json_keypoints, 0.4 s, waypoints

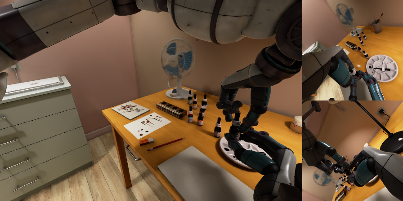R 670 -125 144, 35 94 0, 94 -35 0, 19, tips 22 36 153, 34 75 154, 9 75 155. L 671 -113 191, 0 -1 -100, -31 -95 1, 16, tips 21 -32 153, 23 -84 155, 9 -54 93. Base. Camera 306 -256 410, 50 77 -40, 82 -57 -7
{"right": {"points": [628.1, -237.6, 144.2, 651.7, -118.4, 144.0, 687.8, -131.8, 144.1], "thumb": [21.6, 36.5, 153.1], "index": [34.3, 75.3, 154.4], "middle": [9.5, 75.4, 154.8]}, "left": {"points": [671.5, -111.7, 311.1, 665.3, -129.8, 191.2, 676.5, -95.5, 190.9], "thumb": [21.2, -32.4, 152.9], "index": [22.7, -83.6, 154.6], "middle": [8.5, -54.1, 92.8]}, "base": [0.0, 0.0, 0.000]}

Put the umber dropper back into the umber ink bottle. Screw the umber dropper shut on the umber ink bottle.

{"right": {"points": [627.0, -237.6, 144.7, 657.9, -121.1, 143.7, 679.7, -129.2, 143.8], "thumb": [24.6, 70.5, 140.1], "index": [31.4, 59.1, 148.5], "middle": [7.9, 58.7, 147.5]}, "left": {"points": [671.7, -109.1, 313.0, 664.7, -127.4, 193.2, 676.1, -92.3, 192.9], "thumb": [21.3, -32.9, 152.9], "index": [22.6, -83.6, 154.6], "middle": [8.6, -54.9, 93.0]}, "base": [0.2, -0.5, -0.001]}
